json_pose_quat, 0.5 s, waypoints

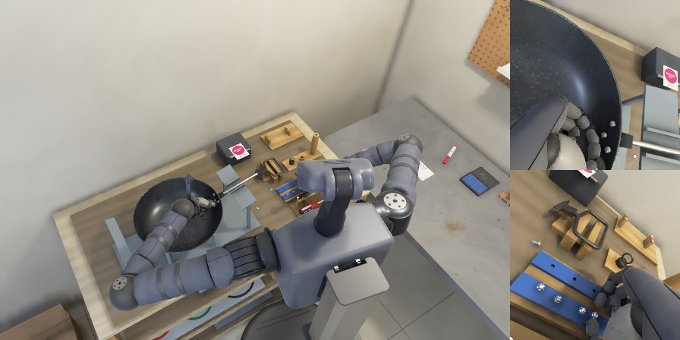R 510 -185 26, 0 0 -100, 99 16 0, 8, tips 18 30 107, 18 64 108, 6 44 74, -10 40 66, -21 39 60. L 444 219 183, 8 -84 -54, -69 -44 58, 0, tips 17 -39 105, 19 -51 107, 6 -44 68, -10 -41 60, -21 -40 55. Base. Camera -417 386 1478, 58 -22 -78, -33 -94 2
{"right": {"position": [0.510, -0.185, 0.026], "rotation": [0.001, -0.650, -0.760, -0.002], "gripper": 0.008, "thumb": [0.018, 0.030, 0.107], "index": [0.018, 0.064, 0.108], "middle": [0.006, 0.044, 0.074], "ring": [-0.010, 0.040, 0.066], "little": [-0.021, 0.039, 0.060]}, "left": {"position": [0.444, 0.219, 0.183], "rotation": [0.429, 0.823, -0.308, 0.211], "gripper": 0.000, "thumb": [0.017, -0.039, 0.105], "index": [0.019, -0.051, 0.107], "middle": [0.006, -0.044, 0.068], "ring": [-0.010, -0.041, 0.060], "little": [-0.021, -0.040, 0.055]}, "base": [0.000, 0.000, 0.000]}

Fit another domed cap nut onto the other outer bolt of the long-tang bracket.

{"right": {"position": [0.510, -0.186, 0.025], "rotation": [0.000, -0.622, -0.783, -0.001], "gripper": 0.002, "thumb": [0.018, 0.035, 0.106], "index": [0.018, 0.059, 0.108], "middle": [0.006, 0.043, 0.075], "ring": [-0.010, 0.040, 0.067]}, "left": {"position": [0.445, 0.219, 0.183], "thumb": [0.017, -0.040, 0.105], "index": [0.019, -0.050, 0.107], "middle": [0.006, -0.043, 0.067], "little": [-0.021, -0.041, 0.055]}}
